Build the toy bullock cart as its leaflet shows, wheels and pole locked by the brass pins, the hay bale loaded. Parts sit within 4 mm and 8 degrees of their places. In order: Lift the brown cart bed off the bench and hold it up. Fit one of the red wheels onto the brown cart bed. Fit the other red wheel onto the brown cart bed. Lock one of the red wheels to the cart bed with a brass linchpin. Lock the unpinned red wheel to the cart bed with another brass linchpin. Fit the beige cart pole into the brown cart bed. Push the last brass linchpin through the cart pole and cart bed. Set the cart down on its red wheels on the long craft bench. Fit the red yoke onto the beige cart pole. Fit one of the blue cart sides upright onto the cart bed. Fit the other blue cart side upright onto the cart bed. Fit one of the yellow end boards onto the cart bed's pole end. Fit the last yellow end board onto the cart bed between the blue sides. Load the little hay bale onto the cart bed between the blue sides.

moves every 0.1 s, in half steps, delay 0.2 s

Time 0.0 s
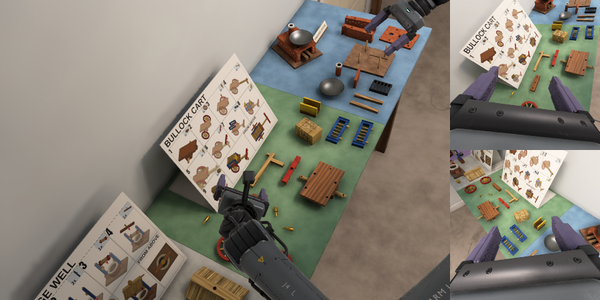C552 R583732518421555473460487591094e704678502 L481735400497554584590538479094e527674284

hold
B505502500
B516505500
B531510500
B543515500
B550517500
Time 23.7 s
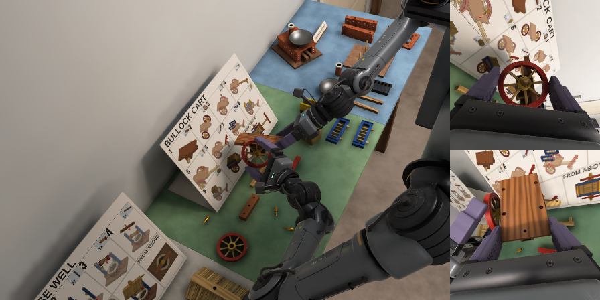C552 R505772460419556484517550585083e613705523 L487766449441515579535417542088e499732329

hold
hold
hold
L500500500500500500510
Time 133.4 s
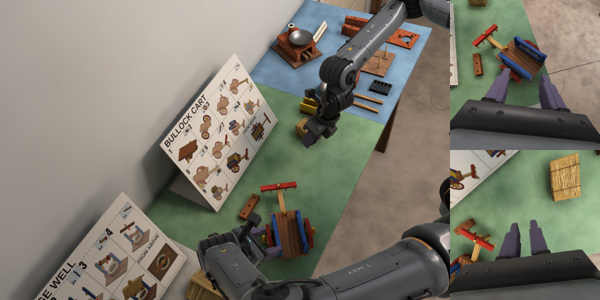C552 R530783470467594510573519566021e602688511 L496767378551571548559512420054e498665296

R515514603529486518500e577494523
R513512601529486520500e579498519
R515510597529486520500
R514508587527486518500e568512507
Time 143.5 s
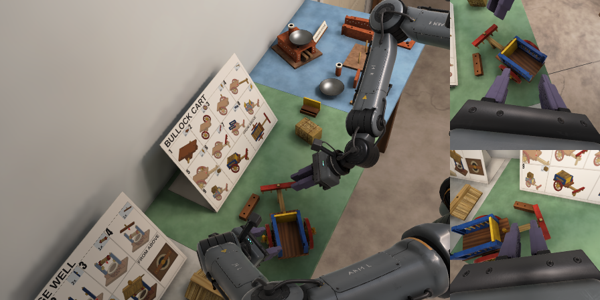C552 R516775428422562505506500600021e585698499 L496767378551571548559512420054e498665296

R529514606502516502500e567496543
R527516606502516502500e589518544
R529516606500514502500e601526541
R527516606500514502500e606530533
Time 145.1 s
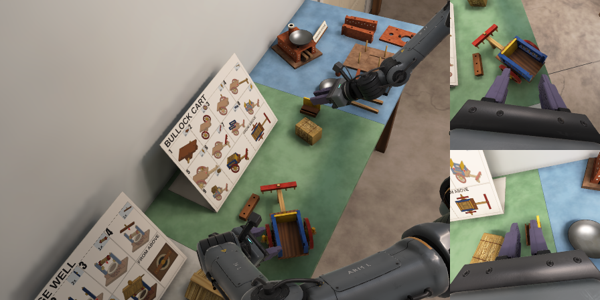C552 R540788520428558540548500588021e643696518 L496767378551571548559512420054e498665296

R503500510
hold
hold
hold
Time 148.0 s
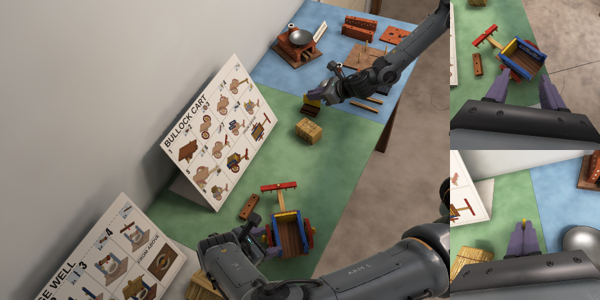C552 R537792527429558541550500587005e638699517 L496767378551571548559512420054e498665296

R478458406500484500500
R477464396500486500500e482496501
R477468394500486502500e474500500
R477470394500488502500e468508498
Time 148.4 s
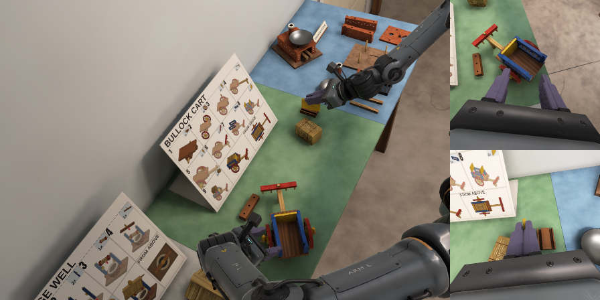C552 R533782510425558533540500592005e641695518 L496767378551571548559512420054e498665296

R479474394500488500500e460512495
R479476392500488500500
R479476392498488500500
R479478392498490500500
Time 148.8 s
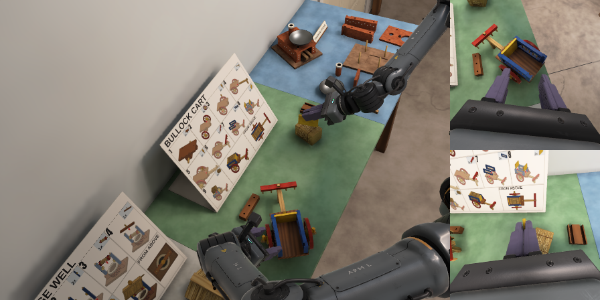C552 R528776486422557526531500595005e634696518 L496767378551571548559512420054e498665296

R477478392500490500500e433520483
R477480392500490500500e427518479
R477482394500490500500
R479482392500490500500
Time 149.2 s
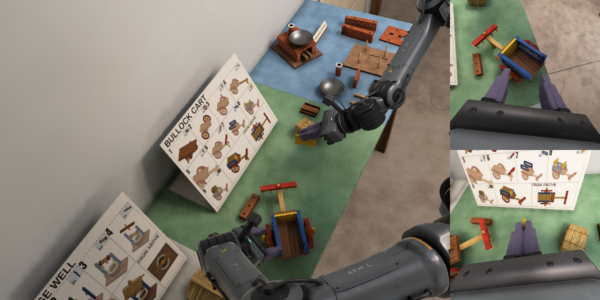C552 R524771463420557519523500597005e621700515 L496767378551571548559512420054e498665296

R479484392500490500500
R479486392500490500500
R477486392500488500500
R479488390498488500500
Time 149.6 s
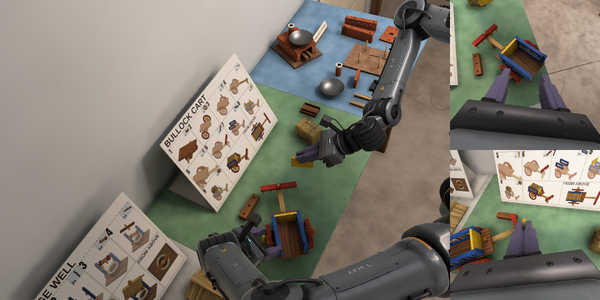C552 R519767439419557513516500599005e605706508 L496767378551571548559512420054e498665296

R479490390498488500500
R479492390500488500500
R479494392500488500500
R479498390500486500500
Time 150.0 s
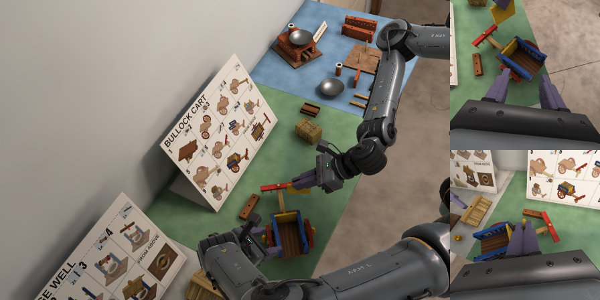C552 R514765415418558506507501600005e592714496 L496767378551571548559511420054e498665296

R479502392500484500500
R481508398500482500500e471530432
R484516415498484500500e480524442
R492528447498488500500e486510465
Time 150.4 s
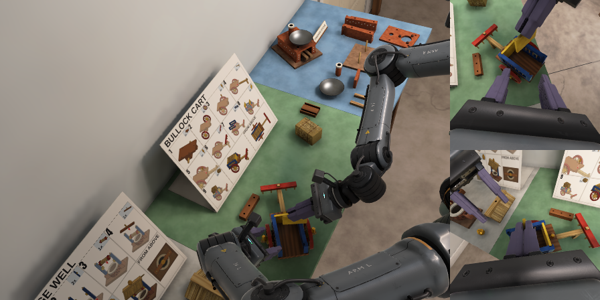C552 R509765391418558497496500600005e582721480 L496767378551572548559511420054e498665296

R497532480e489500485
R500522498e494498496
hold
hold
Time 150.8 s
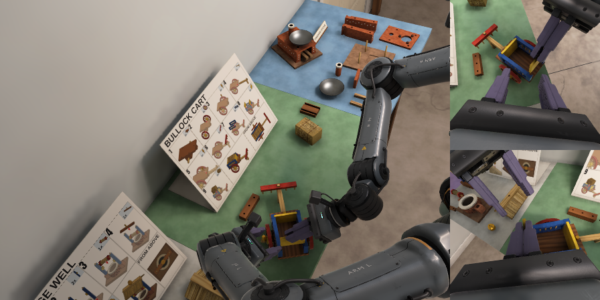C552 R508770381419558491489501599005e578724472 L496767378551571548559512420054e498665296

hold
R500502498500498500500
R500504496
R500506498
R500506500
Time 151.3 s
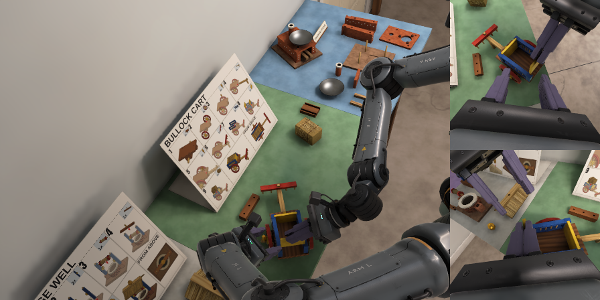C552 R508771381419558490489501599005e578724472 L496767378551571548559512420054e498665296

R500508500
R500512500
R500512500
R500510500
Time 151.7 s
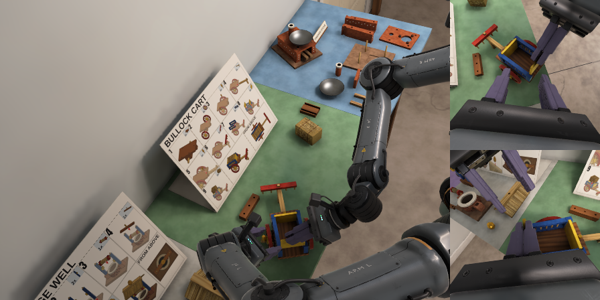C552 R508773380419558490489501599005e578724471 L496767378551571548559512420054e498665296

hold
hold
hold
R500512500
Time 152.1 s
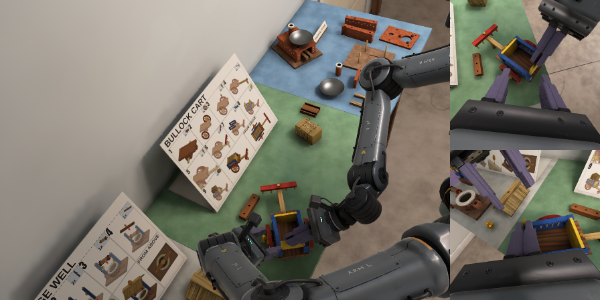C552 R508774380419558490489501599005e577724471 L496767378551571548559512420054e498665296

R500522500
R500524500e502506494
R500524500
R500524500
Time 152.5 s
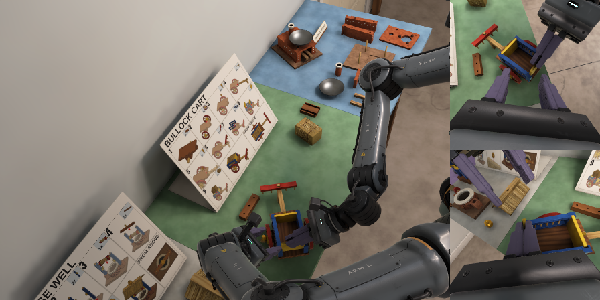C552 R508777380419557490489501599005e577724470 L496767378551571548559512420054e498665296

R498518500
R500512500
hold
hold
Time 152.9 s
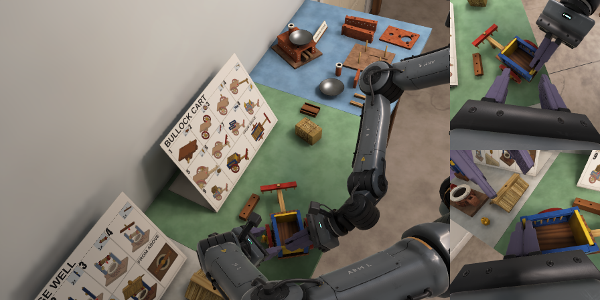C552 R508782380419558490488501599005e577725469 L496767378551571548559512420054e498665297

hold
hold
hold
R500500500500500500513
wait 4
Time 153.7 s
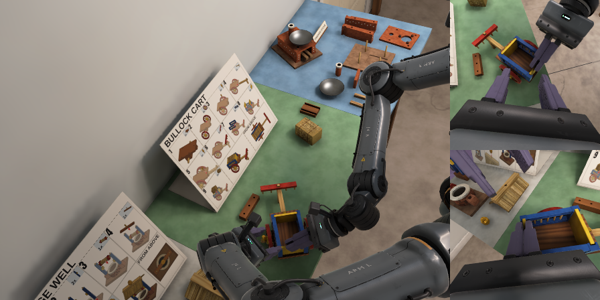C552 R508782380419558490489501599005e577725469 L496767378551571548559512420054e498665296

hold
hold
hold
hold
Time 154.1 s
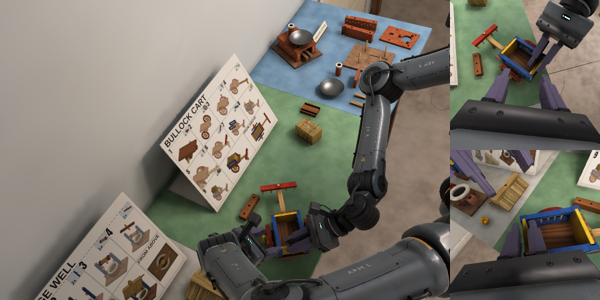C552 R508782380419558490489501599018e577725469 L496767378551571548559512420054e498665296

hold
hold
hold
hold
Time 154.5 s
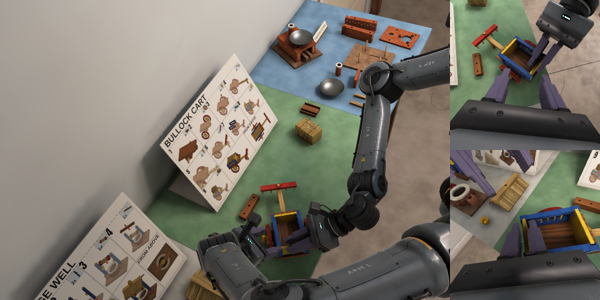C552 R508782380419558490489501599018e577725469 L496767378551571548559512420054e498665296

R502496500
R510482501
R518466507500498500540
R525464538502488498540
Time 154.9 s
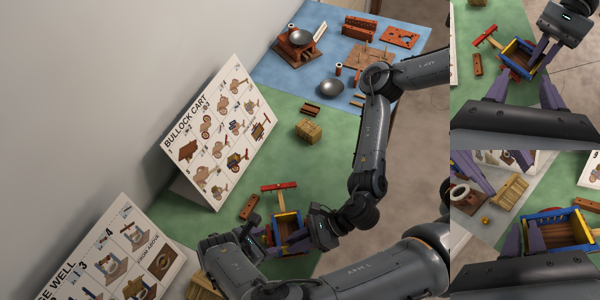C552 R508782380419558490489501599018e577725469 L496767378551571548559512420054e498665296

R533472570502480498540
R534484593502478498540
R527494600500480496540
R523500602500482496540
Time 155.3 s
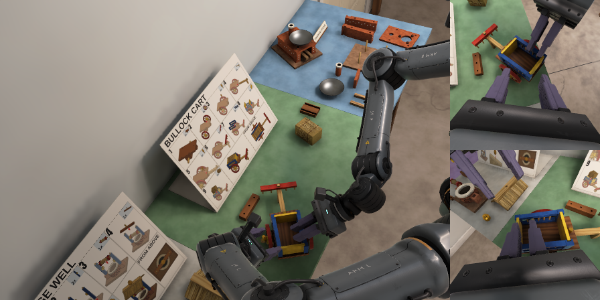C552 R513775388420558484481500598018e582721481 L496767378551571548559512420054e498665296

R523506602502484498540
R521510602502486498534
R521510604500486498500
R519512606500486498500
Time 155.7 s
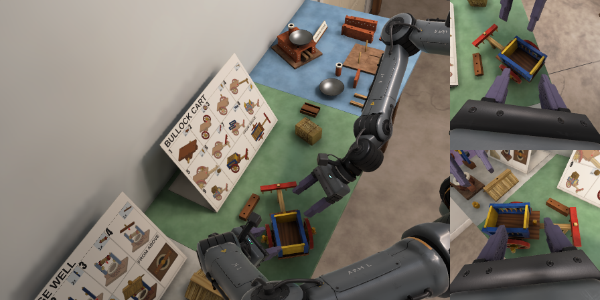C552 R519775411424560474467500594075e598711502 L496767378551571548559512420054e498665296

R519514604500486498500
R517514601500488498500
R517514603502488498500
R517516605502488498500
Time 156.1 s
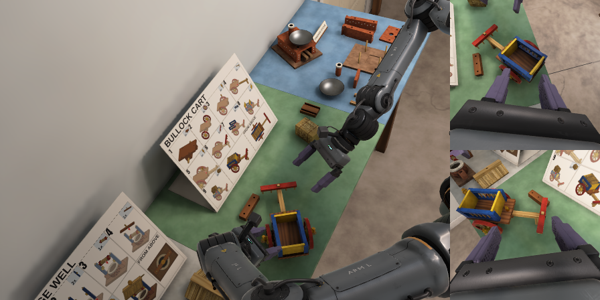C552 R524777434428561466457500590094e615701513 L496767378551571548559512420054e498665296

R517516603500488498500e545468515
R519516604500486498500e537468513
R517514603502486500500
R517514603502486498500
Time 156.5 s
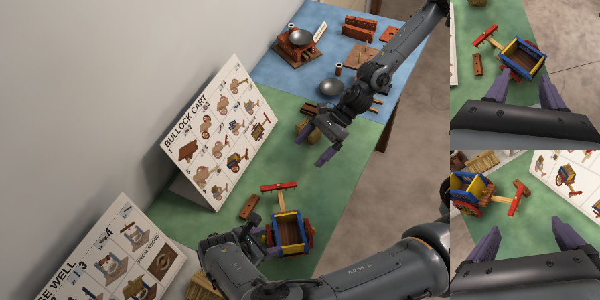C552 R528781456433562460449500586094e627694518 L496767378551571548559512420054e498665296

R519514602500486498500
R517512597500488498500
R518512587500488498500
R513508571500490498500
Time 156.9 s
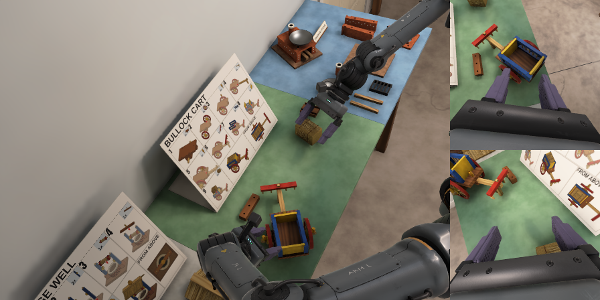C552 R532784480438563454440500580094e633690519 L496767378551571548559512420054e498665296

R510504553502492498500
R506502528
R501500508500498500500
hold
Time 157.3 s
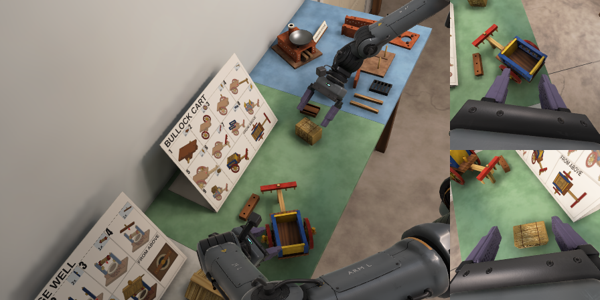C552 R535785496443564449434500575094e633689519 L496767378551571548559512420054e498665296

hold
R490518493500504500500
R483534485500506500500
R483536483
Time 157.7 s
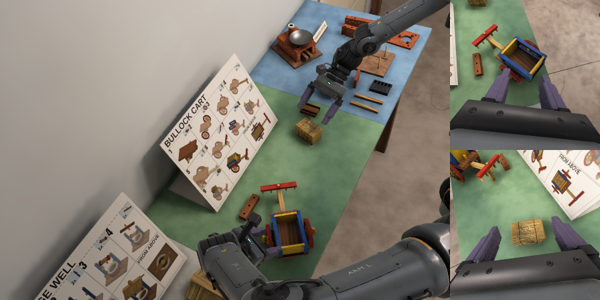C552 R535785497443564449433500574094e633689519 L496767378551571548559512420054e498665296

R489532489
R492528493
R492522493
R494512494
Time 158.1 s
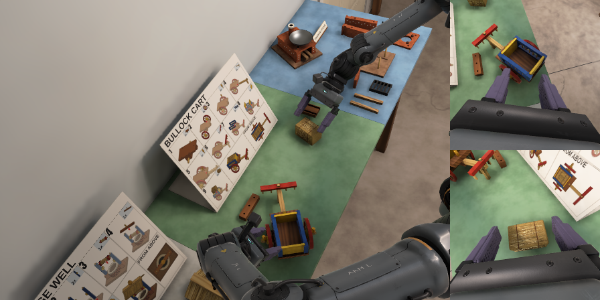C552 R532793494442564450435500576094e629694518 L496767378551571548559512420054e498665296

hold
hold
R502500500500500500480
hold
